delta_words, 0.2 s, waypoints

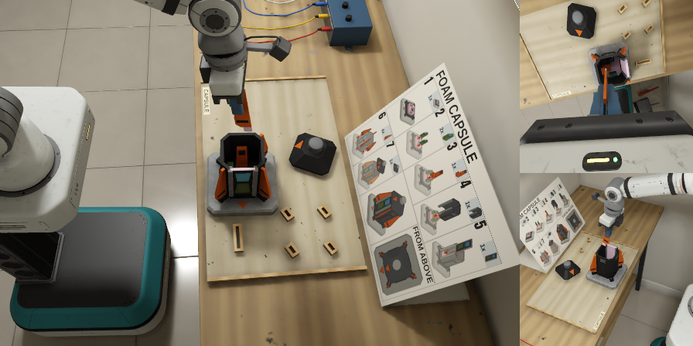R -13 627 484, 14 99 -2, -7 -1 -100, 3. Base. Camera 911, 4 87 48, 100 -4 0

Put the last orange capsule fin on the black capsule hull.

R left 34 down 6 away 27 cw 21 tipright 1 close 3 B500500500
